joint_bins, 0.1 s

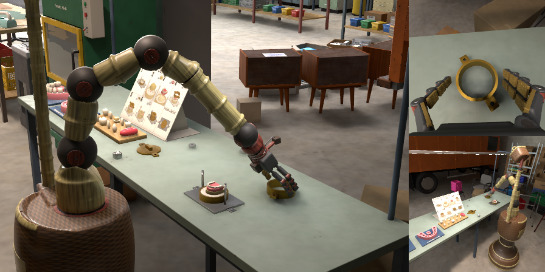R joints 21 10 44 84 63 17 97, 713 -185 892, 59 4 -81, 8 -100 0, 126. Torso joints 153. Base. Camera -428 -1745 1786, 44 83 -35, 88 -47 0

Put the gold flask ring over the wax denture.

128 128 129 127 129 128 127 178 128 128 128 128
